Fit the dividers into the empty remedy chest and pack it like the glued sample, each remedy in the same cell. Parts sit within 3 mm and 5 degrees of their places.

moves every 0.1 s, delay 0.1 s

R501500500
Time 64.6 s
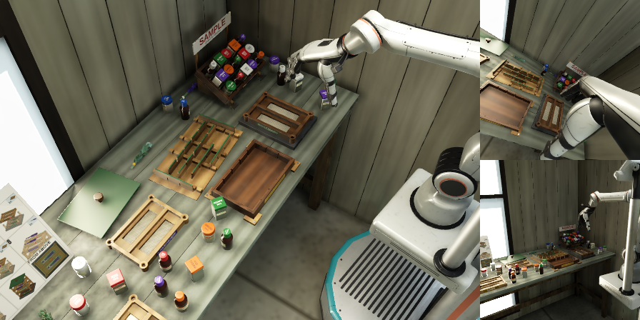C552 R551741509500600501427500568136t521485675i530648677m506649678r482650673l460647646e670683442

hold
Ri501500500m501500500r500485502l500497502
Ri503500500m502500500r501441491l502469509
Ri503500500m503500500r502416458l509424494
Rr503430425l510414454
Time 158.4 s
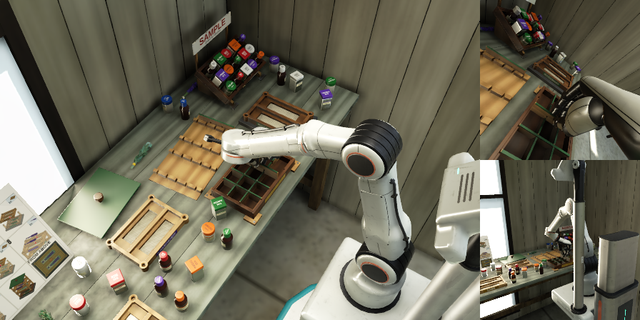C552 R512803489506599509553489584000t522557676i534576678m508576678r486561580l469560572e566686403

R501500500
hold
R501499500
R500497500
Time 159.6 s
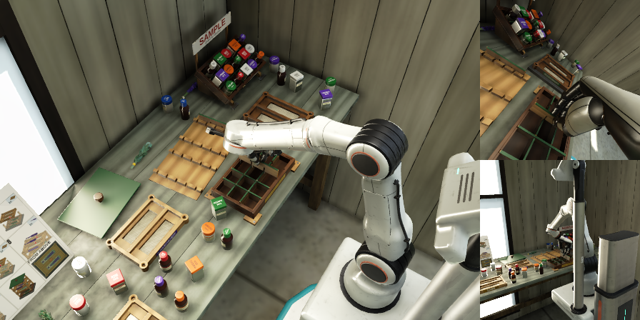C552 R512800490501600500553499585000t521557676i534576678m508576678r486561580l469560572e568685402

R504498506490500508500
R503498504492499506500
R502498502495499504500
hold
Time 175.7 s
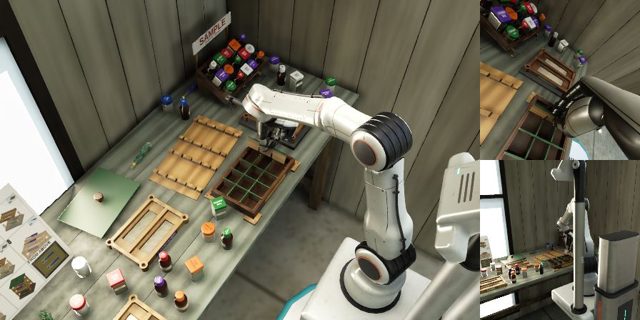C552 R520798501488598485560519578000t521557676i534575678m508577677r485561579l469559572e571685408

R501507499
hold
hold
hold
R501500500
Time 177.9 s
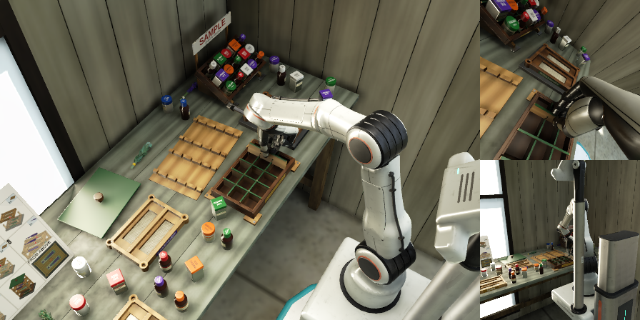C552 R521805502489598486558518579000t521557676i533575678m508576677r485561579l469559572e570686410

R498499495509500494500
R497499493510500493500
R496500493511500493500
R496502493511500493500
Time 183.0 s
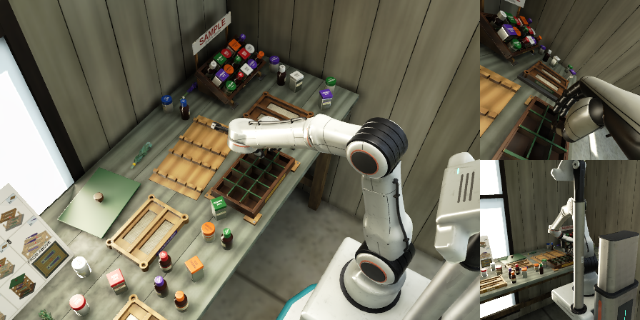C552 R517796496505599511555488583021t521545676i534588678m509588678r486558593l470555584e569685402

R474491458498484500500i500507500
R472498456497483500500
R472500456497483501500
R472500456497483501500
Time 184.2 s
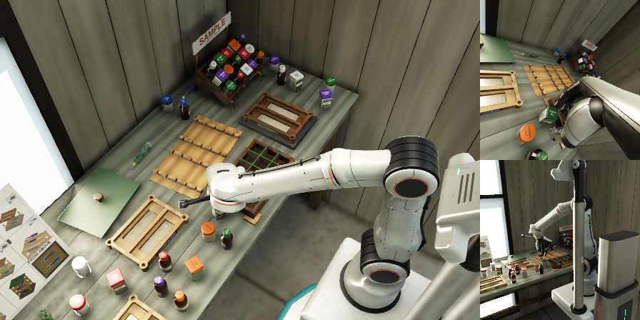C552 R480791439500600504483496599045t521533676i534600678m509600678r486557594l470555584e581681387

R486522480497492501500
R493521490497495501500
R498515497
R501508499499500501500
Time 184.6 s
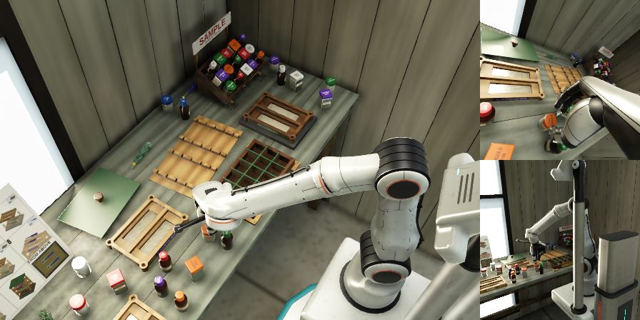C552 R473799429501600501470499595045t521533676i534600678m509600678r486557594l470555584e576682387

hold
hold
hold
hold
hold
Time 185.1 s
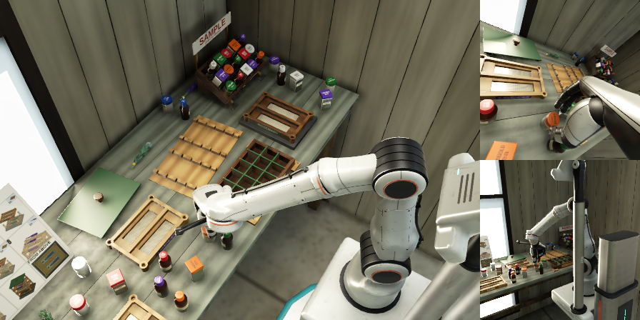C552 R473801428500600501470499595045t521533676i534600678m509600678r486557594l470555584e575682387

R501500502
hold
hold
hold
R500502499
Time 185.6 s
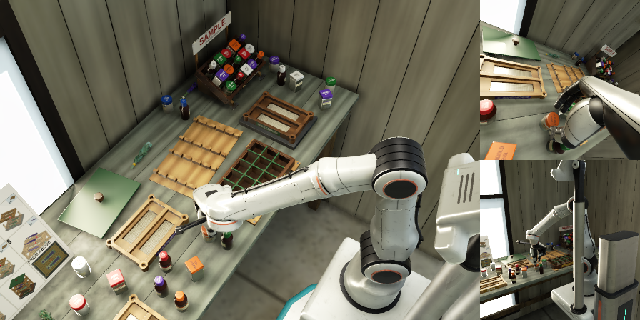C552 R473801429500600500470500595045t521533676i534600678m509600678r486557594l470555584e575682387

R500505499
R501509499
R501511500
R501510500
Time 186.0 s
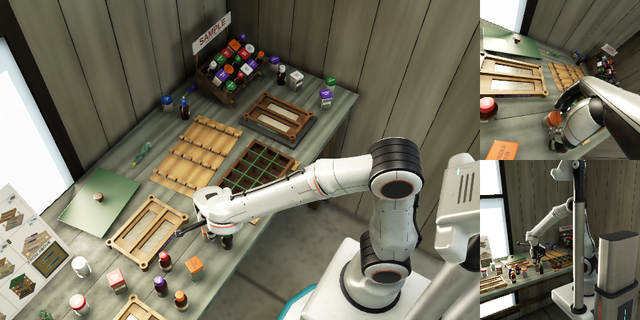C552 R473804428500600500470500595045t521533676i534600678m509600678r486557594l470555584e573682387

R501507500
hold
hold
R501499501
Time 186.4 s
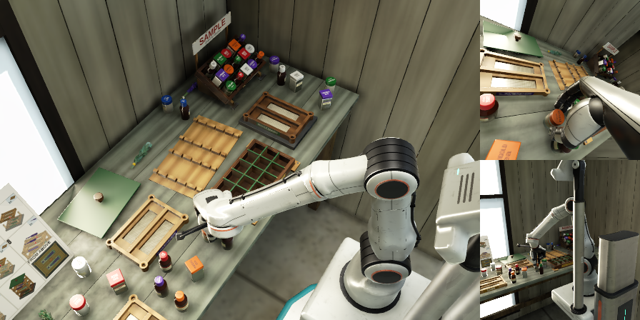C552 R473807428500600500470500595045t521533676i534600678m509600678r486557594l470555584e571683388

Rt500504500i500495500m500495500
hold
Ri500495500m500495500
Rt500503500i500495500m500495500
Ri500495500m500495500
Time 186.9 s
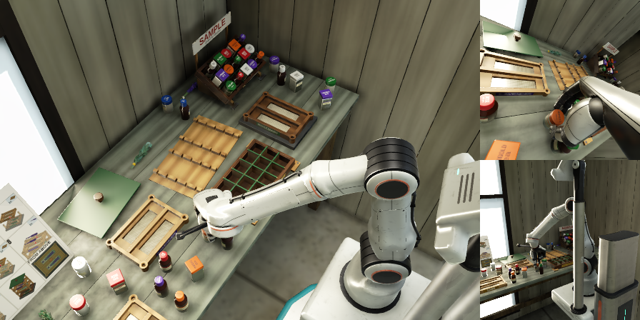C552 R473807428500600500470500595037t521537676i534595678m509595678r486557594l470555584e571683388

Rt500499501i499500500m500495500
Rt501505499i499498499m500499499r500500499
Rt501512497i499495498m500497498r500500496l500501497
Rt501513497l501500496
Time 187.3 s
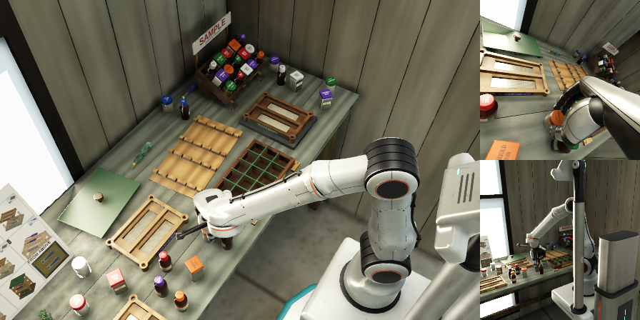C552 R473807428500600500470499595035t521536677i533593678m509592678r486557594l470555584e572683388

Rt501510498r500500496l501501496
R501496500t501511498i499493499m500494498r500500496l501501496
R501492500r500501496
R500484500t501512497r500501496l500501497
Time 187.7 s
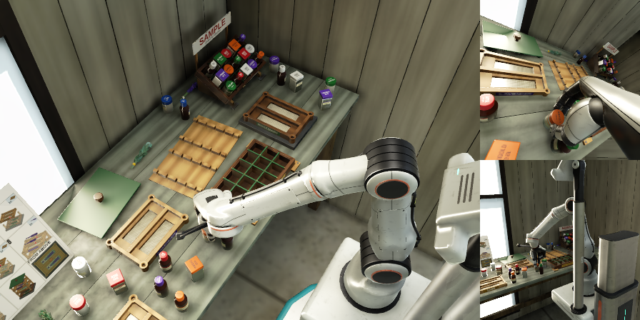C552 R473806428500600500470500595032t521539676i533593678m509592678r486557588l470556579e572683388

R500477500r500501496l500501497
R501475500t501514497i499492498m499494498r500501496l500501497
R501482500t501515497m499493498r500501496l500501497
R501490501t502516496i499491497l500501497
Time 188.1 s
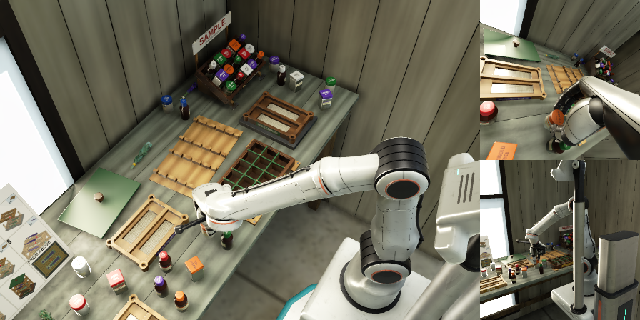C552 R473798428500600501470499595032t521539676i533592678m509592678r486558583l470558575e577682387

Rr499502498l500501498
R501498501m500493497r499502498
hold
hold
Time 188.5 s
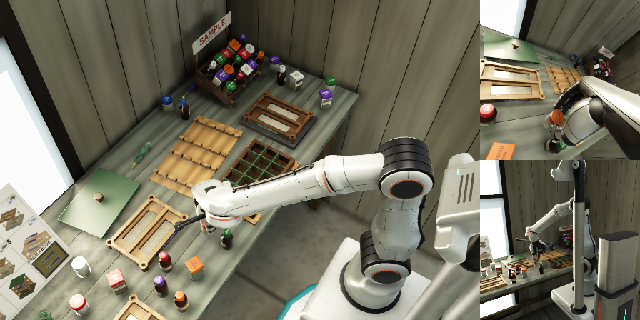C552 R473795428500600500470499595031t521539676i534592678m508591678r486560580l469559572e578682387

R501494500
R501487501
R504477506
R508471512500501500500
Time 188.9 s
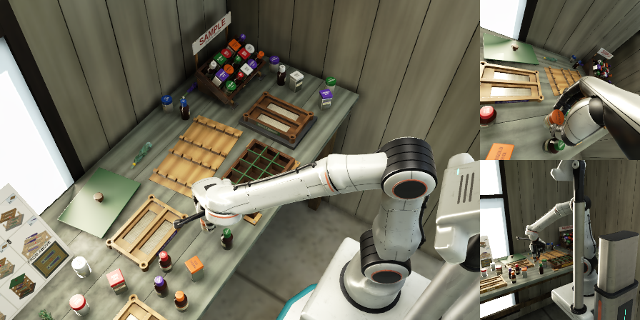C552 R473792429500600501470499595031t522539676i534592678m509591677r486560580l469559572e579681387

R516474522500502500500
R522480532500502500500
R526490539500503500500
R527496541500503500500
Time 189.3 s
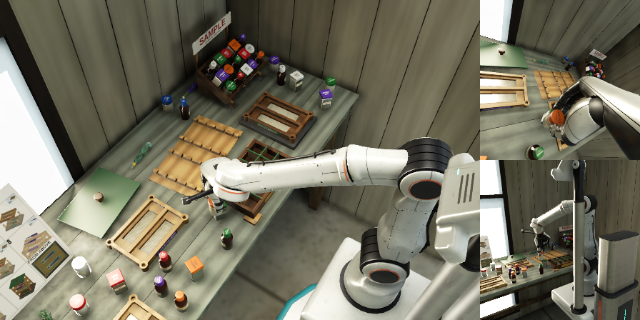C552 R480782440499600500473500596031t522539676i534592678m509591677r486560580l469559572e588681386

R528500541501503500500
R528499542501503500500
R528499542501503499500
R527501541501503499500
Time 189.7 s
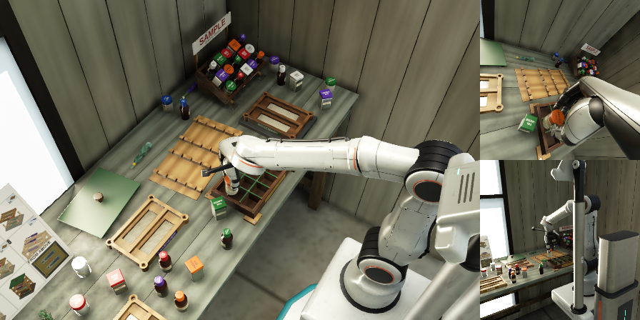C552 R492781458499600499477501597031t522539676i534592678m509591677r486560580l469559572e592681384

R523508535502503500500t501516496i499491498m500494498r500501499
R518515527
R511521516
R505522507
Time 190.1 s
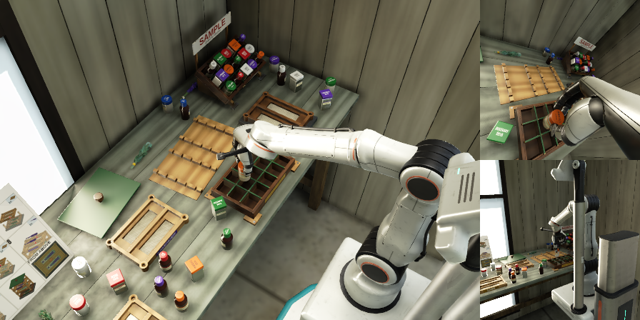C552 R502786473500600500479500598031t521539676i534592678m509591678r486561579l469559572e591681385

R502519501
R501514499501501500500
R500506499
hold
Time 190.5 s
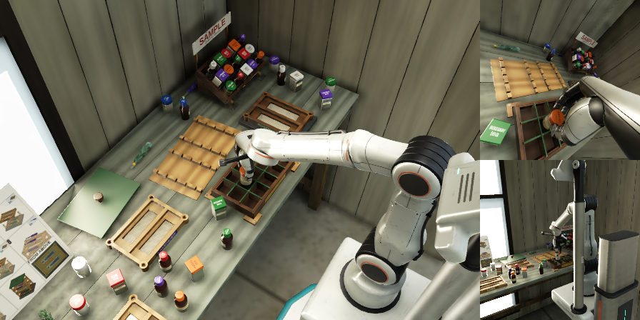C552 R502794473500600500480500598031t521539676i534592678m509591678r486561579l469559572e587681387

R501499500
hold
R501500500
R501503500
R501507501
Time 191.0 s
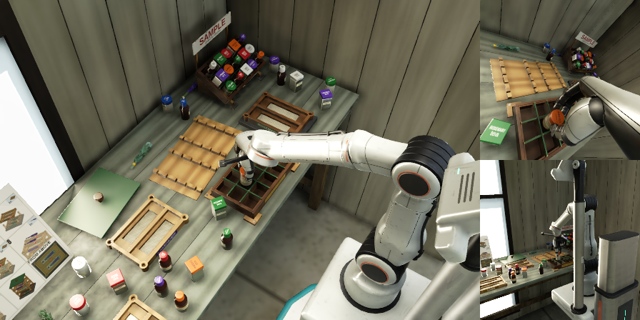C552 R502794473500600501480499598031t521539676i534592678m509591678r486561579l469559572e587681387

R501513501
R501518500
R501518499
R500514499
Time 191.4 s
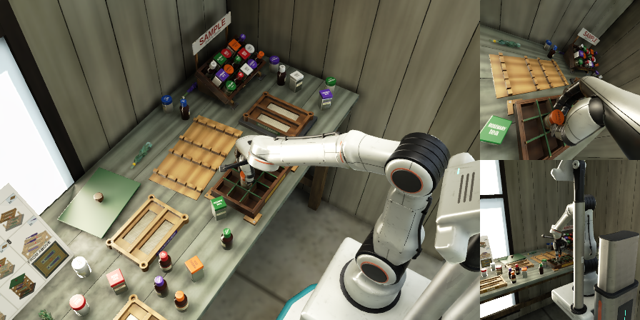C552 R502801474500600500480500598031t521539676i534592678m509591678r486561579l469559572e585681389

R500509500
R501505500
R501502500
hold
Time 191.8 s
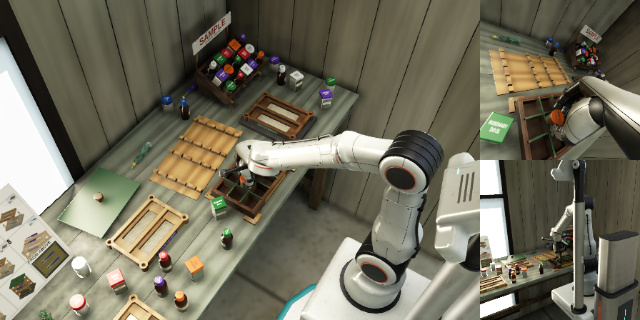C552 R502805474500600501480499598031t521539676i534592678m509591678r486561579l469559572e582681391

hold
R501500500t501508498i499495499m500497499
Rt501500500i500499500m500499500
Rt500499500i500501500m500501500
Rt500499500i500502500m500502500
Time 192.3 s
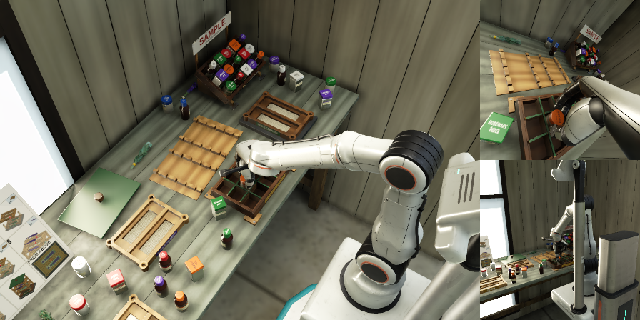C552 R502805474500600501480499598034t521537676i534593678m509592678r486561579l469559572e582681391

Rt500499500i500503500m500503500
Rt500498500i500503500m500503500
Rt500497500
Rt500498500m500502500r500500501l500500501
R500496500t500501500i500501500m500502500r500499502l500499502
R500489500t500501500r500497509l501497507
R499479498t500498500i500504500m500504500r500498506l501498505
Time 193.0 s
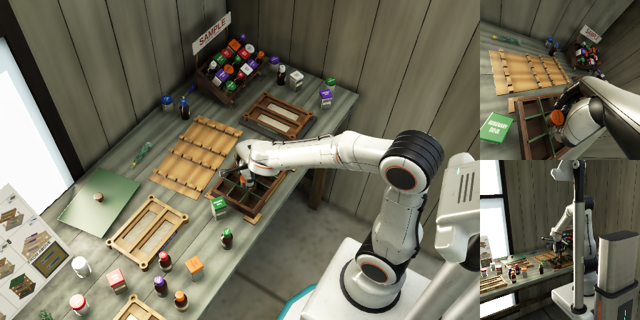C552 R502804474500600501480499598040t521535676i534597678m509597678r486560581l469559574e582681391

R497470495500499500500r500496506l501498507
R489471487500496500500r500498505l501499506
R478482476499494500500
R470492467499492499500r500500503
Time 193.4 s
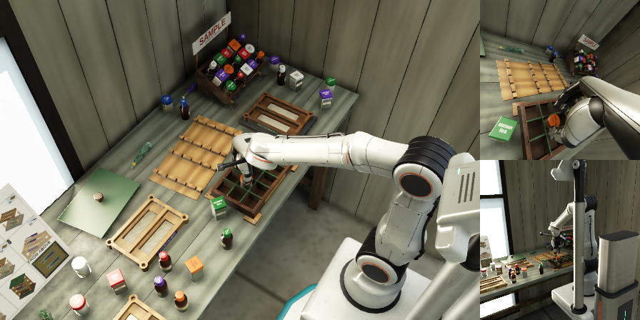C552 R499792469499600501477499597046t521533676i534601678m509601678r486556590l470556583e588681387

R465497462500490499500r500501502
R467502463499490500500r500501502l500500501
R472508468499492501500
R481513478499494501500
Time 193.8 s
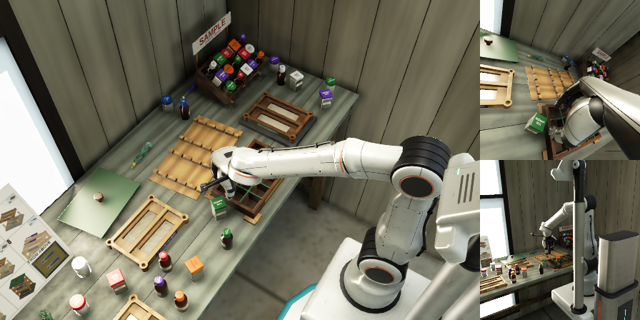C552 R484792454500600502464499593046t521533676i534601678m509601678r486557593l470556584e586681387

R491515489
R498512497
R500505500
R501500500
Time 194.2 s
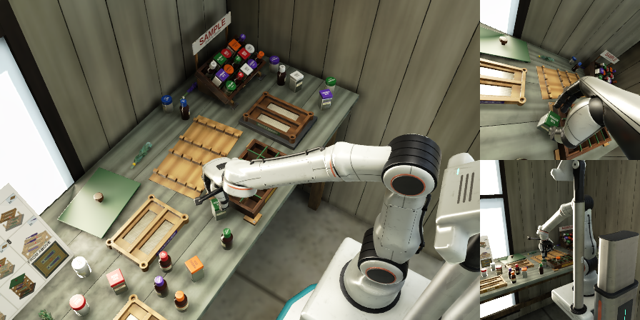C552 R480797449500600501460499592046t521533676i534601678m509601678r486557593l469556585e582681388

hold
hold
R501502501
R501506501
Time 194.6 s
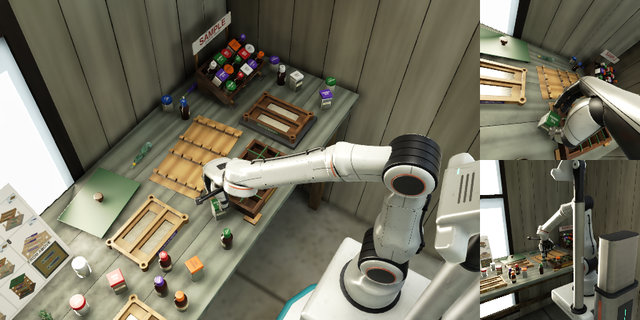C552 R480797449500600501460499592046t521533676i534601678m509601678r486557593l469556585e582681388

R501510500
R501512500
R501511500
R501507500500500500500
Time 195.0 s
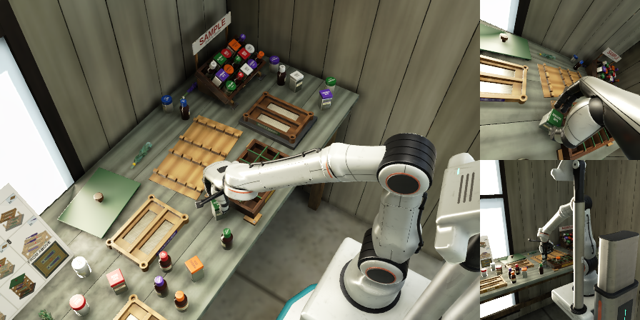C552 R480802449500600501460499592046t521533676i534601678m509601678r486557593l469556585e580681389

R501503500
hold
hold
Rt500502500i500496500m500497500
Rt500504500i500494500m500495500
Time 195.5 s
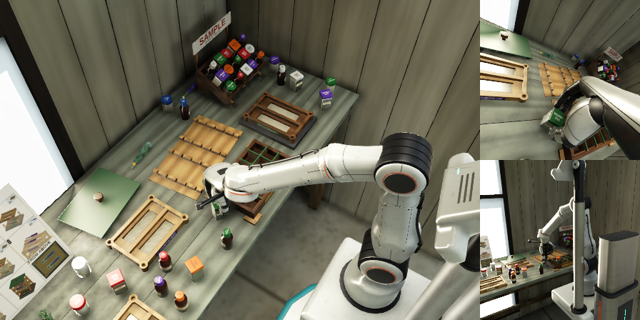C552 R480804449500600501460499592046t521533676i534601678m509601678r486557593l469556585e578682390

Rt500504500i500494500m500495500
Rt500504500i500494500m500495500
Rt500499500i500498500m500495500
Rt500502499i499498499m500499499
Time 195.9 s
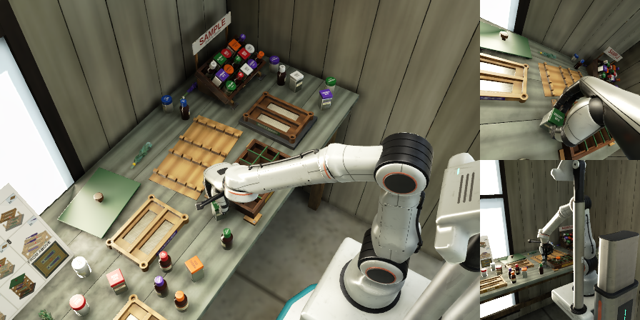C552 R480804449500600501460499592038t521536677i534595679m509595678r486557593l469556585e578682390

Rt501509498i499495498m500497498r500501498l501500498
Rt502517497i499493498m500495498r500500496l501501496
R501498500t502518496i499492498m500493498r500500496
R501494500i499491498r500500496l501501496
